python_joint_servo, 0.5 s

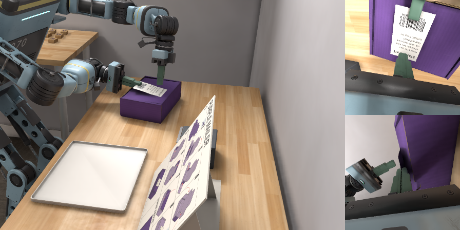R joints 89 5 -97 98 -22 -96 6, 557 48 92, 99 -2 -14, -14 1 -99, 0. L joints 114 9 -81 52 -89 85 -139, 647 49 118, -1 -21 -98, 1 98 -21, 0. Torso joints 383. Base. Camera 1071 -1232 656, -25 86 -45, 95 30 4
right.servo_j([1.555, 0.094, -1.700, 1.708, -0.382, -1.677, 0.112])
right.gripper.move(0.000)
left.servo_j([1.986, 0.161, -1.420, 0.906, -1.562, 1.491, -2.418])
left.gripper.move(0.000)
torso.move(0.383)
base.move(0.000, 0.000, 0.000)

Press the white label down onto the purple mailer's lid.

right.servo_j([1.553, 0.094, -1.702, 1.704, -0.384, -1.674, 0.115])
right.gripper.move(0.005)
left.servo_j([1.969, 0.162, -1.426, 0.908, -1.570, 1.473, -2.419])
